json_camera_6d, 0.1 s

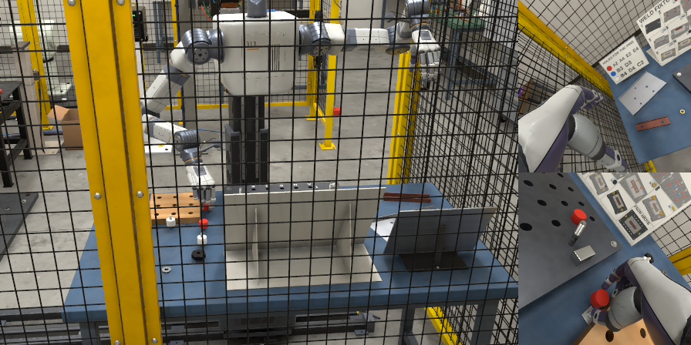R -172 105 1874, 1 91 42, 50 36 -79, 21, tips 15 21 124, 15 72 126, 6 43 74, -10 41 66, -21 39 60. L 528 -329 1872, 0 91 41, -16 -41 90, 96, tips 15 12 123, 21 -106 124, 4 -106 125, -13 -107 122, -28 -104 102. Base. Camera 910, 0 -91 -42
{"right": {"position": [-0.172, 0.105, 1.874], "rotation": [0.865, -0.213, 0.454, 0.502, 0.356, -0.788], "gripper": 0.021, "thumb": [0.015, 0.021, 0.124], "index": [0.015, 0.072, 0.126], "middle": [0.006, 0.043, 0.074], "ring": [-0.010, 0.041, 0.066], "little": [-0.021, 0.039, 0.060]}, "left": {"position": [0.528, -0.329, 1.872], "rotation": [-0.987, 0.066, -0.147, -0.161, -0.408, 0.899], "gripper": 0.096, "thumb": [0.015, 0.012, 0.123], "index": [0.021, -0.106, 0.124], "middle": [0.004, -0.106, 0.125], "ring": [-0.013, -0.107, 0.122], "little": [-0.028, -0.104, 0.102]}, "base": [0.000, 0.000, 0.000]}

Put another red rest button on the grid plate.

{"right": {"position": [-0.172, 0.105, 1.874], "rotation": [0.865, -0.213, 0.454, 0.501, 0.356, -0.789], "gripper": 0.016, "thumb": [0.015, 0.026, 0.124], "index": [0.015, 0.065, 0.126], "middle": [0.006, 0.043, 0.074], "ring": [-0.010, 0.041, 0.066], "little": [-0.021, 0.039, 0.060]}, "left": {"position": [0.528, -0.329, 1.872], "rotation": [-0.987, 0.066, -0.147, -0.161, -0.408, 0.899], "gripper": 0.096, "thumb": [0.015, 0.012, 0.123], "index": [0.021, -0.106, 0.124], "middle": [0.004, -0.106, 0.125], "ring": [-0.013, -0.107, 0.122], "little": [-0.028, -0.104, 0.102]}, "base": [0.000, 0.000, 0.000]}
